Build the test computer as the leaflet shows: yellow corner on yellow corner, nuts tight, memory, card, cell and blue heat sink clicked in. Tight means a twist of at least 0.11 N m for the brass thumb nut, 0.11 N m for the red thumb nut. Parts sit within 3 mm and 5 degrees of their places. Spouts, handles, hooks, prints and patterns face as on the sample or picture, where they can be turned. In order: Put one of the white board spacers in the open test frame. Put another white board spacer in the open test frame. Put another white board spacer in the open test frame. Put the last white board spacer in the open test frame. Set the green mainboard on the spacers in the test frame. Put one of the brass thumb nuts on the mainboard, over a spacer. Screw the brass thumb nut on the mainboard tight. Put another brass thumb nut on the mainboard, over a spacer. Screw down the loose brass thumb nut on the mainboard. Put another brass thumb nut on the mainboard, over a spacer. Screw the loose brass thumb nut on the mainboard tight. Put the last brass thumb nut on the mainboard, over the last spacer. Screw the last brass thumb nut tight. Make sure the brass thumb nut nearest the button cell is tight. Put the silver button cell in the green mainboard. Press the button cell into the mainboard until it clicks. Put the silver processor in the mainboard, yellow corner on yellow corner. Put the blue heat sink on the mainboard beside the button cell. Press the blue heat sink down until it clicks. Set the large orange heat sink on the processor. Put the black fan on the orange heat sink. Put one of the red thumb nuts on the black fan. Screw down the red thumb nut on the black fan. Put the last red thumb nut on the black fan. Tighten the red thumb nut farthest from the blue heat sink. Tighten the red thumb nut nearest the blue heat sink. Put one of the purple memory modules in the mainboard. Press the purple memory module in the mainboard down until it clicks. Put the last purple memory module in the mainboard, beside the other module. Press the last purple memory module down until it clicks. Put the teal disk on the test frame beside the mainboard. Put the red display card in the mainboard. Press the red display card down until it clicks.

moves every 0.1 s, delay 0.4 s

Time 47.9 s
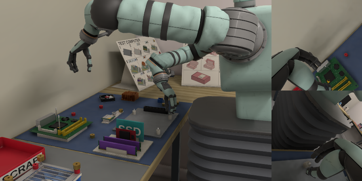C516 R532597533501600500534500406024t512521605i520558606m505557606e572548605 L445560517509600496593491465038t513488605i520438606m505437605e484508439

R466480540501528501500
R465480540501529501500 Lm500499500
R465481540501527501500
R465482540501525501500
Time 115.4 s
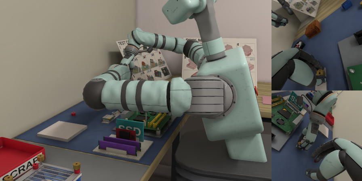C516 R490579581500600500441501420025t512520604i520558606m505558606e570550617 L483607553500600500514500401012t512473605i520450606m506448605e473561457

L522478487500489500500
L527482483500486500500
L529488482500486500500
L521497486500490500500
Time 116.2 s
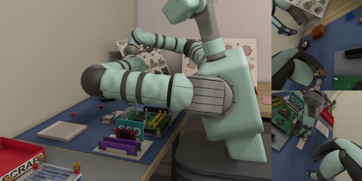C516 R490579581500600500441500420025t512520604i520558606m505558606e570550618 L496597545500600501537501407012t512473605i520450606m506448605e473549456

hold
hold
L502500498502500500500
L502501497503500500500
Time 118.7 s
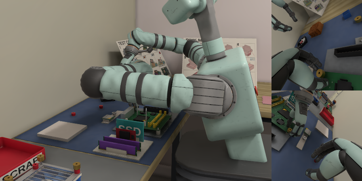C516 R490579581500600500441501420025t512520604i520558606m505558606e570551617 L498602544501600502539501408038t513485605i520435606m506435606e473552455

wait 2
L501498499499498500500
L501497499492490494500
L500495499485482489500
L501494499481478488500
L501494497480479489500
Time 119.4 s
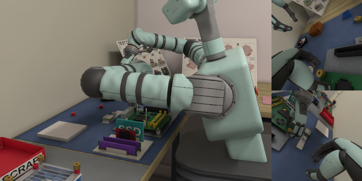C516 R490579581500600500441501420025t512520604i520558606m505558606e570551617 L498602544501600502540501408045t513490605i520432606m506432606e473551456

L499496486487488493500
L498498477496496498500
L505498488
L515498506
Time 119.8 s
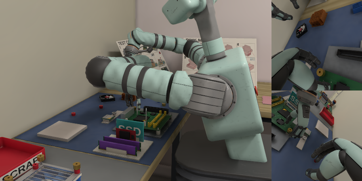C516 R490579581500600500441501420025t512520604i520558606m505558606e570550617 L499600543522595478563469429045t513490605i520432606m506432606e478541465

L522498516i500505499
L521499517i501509500
L501499511i500508499m501505499
L479498500i500501500m501508499
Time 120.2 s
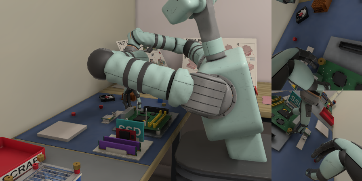C516 R489579581501600501441501419025t512520604i520558606m505558606e570550617 L500600539524594476565466433049t513490605i519425606m506432606e478539465

L480499483m500502500
L493500473
L508498487i500499500
L517498507
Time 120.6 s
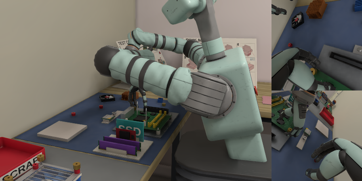C516 R490579582500600500441500420025t512520604i520558606m505558606e571550618 L502600544524594475565465432045t513490605i520434605m505431605e480540468

L522498517
L522498518
L501499510i502506500
L479499500i501501500m501507499e493513493
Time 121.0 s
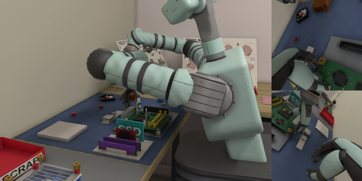C516 R489579581501600501441501420025t512520604i520558606m505558606e570550617 L499600538524594476565466432047t513490605i517429605m505432605e478539464

L480499483m500502499e488509482
L493499473e488501477
L508498487m500499500
L518498507i499500500
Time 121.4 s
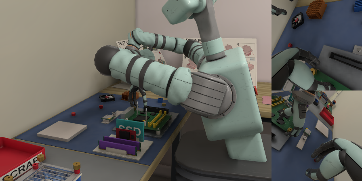C516 R490579582500600500441500420025t512520604i520558606m505558606e570550618 L502600544524594475565466432046t513490605i520432605m505431606e480540468

L522498517
L520499517i501508501
L501499510i501506500
L479499500i500502500m501507500
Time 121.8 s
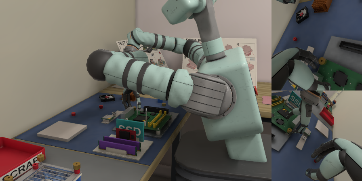C516 R489579581501600501441501420025t512520604i520558606m505558606e571550617 L499600538524594476565466432048t513490605i519427605m505432605e478539465

L480499484m500502500
L494499473i500499500
L508498487
L517498506
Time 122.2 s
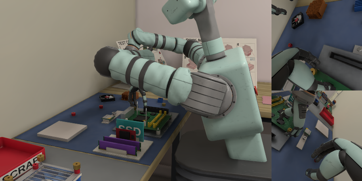C516 R490579581500600500441500420025t512520604i520558606m505558606e570550617 L500600544524594475565466432045t513490605i520433605m505431605e480541468

L522498516
L521498518i502507500
L501498511i501507500
L479499500i500502500m501507500
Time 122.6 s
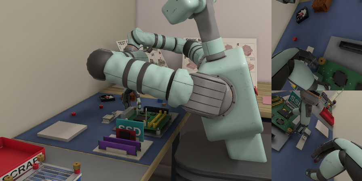C516 R489579581501600501441501420025t512520604i520558606m505558606e570550617 L499600538524594476565466432048t513490605i518427605m505432605e478539464

L480499483m500502500
L494499474i500499500
L508498487m500499500
L517498506
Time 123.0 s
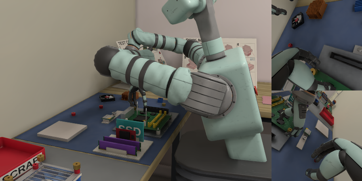C516 R490579581500600500441500420025t512520604i520558606m505558606e571550618 L500600544524594475565466432045t513490605i520433605m505432605e480540468

L522498516
L521499517i502508501
L501499511e503510509
L479498503i500501500m501507499
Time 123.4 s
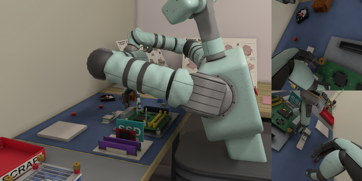C516 R489579581501600501441501420025t512520604i520558606m505558606e570550617 L499600538524594476565466432048t513490605i519427605m505432605e478539464

L480499499m500502500
L492500498
hold
L502498500
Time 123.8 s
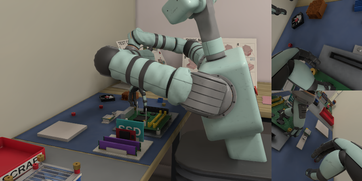C516 R490579582500600500441500420025t512520604i520558606m505558606e570550618 L502600544524594475565466432046t513490605i521433606m505431605e480541468

L502498497
L501498483
L501498473
L508498486
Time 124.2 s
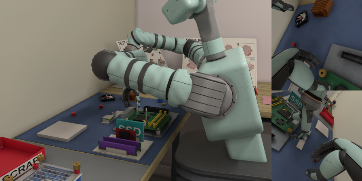C516 R489579581500600500441501420025t512520604i520558606m505558606e570550617 L497600544524594476565465432045t513490605i520432605m505432605e479541468

L517498506
L522498516
L521499517i501508500
L501499511500501500500
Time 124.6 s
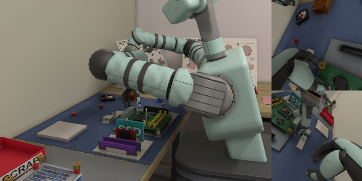C516 R489579581500600500441501420025t512520604i520558606m505558606e570551618 L498600537524594476565466432046t513490605i520430605m505432605e477540463

L479498500i500501500m502507499
L479498483m501502500
L493499473
L508499487
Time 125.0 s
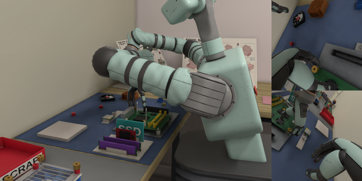C516 R490579582500600500441500420025t512520604i520558606m505558606e571550618 L504600544524594475565466432047t513490605i520432605m505429606e481539469

L517498507
L522498517
L521498517i502507501
L501499510i501505500
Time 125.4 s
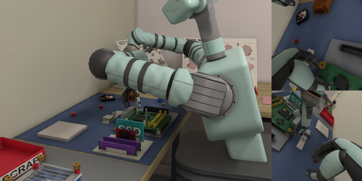C516 R489579581501600500441501420025t512520604i520558606m505558606e570550617 L498600537524594476565466432046t513490605i520431605m506432605e477539463

L479499500i500501500m500506499
L480498484m500501500
L494499474e488503478
L508499487
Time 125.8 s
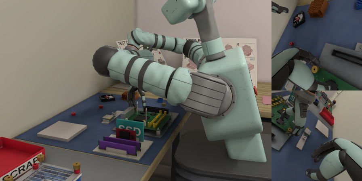C516 R490579582500600500441500420025t512520604i520558606m505558606e571550618 L504600544523594475565466432047t513490605i520432606m506430606e481539469

L517498506
L522498516
L521499517i502507500
L500498510i501506500m501505499
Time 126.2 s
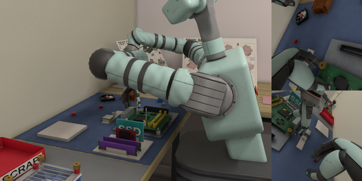C516 R489579581501600501441501420025t512520604i520558606m505558606e570550617 L499600538524594476565466432047t513490605i519429605m506432606e477540463

L478498500i500501500m500506499
L480499484m500502500
L494499473
L508499486m500499500
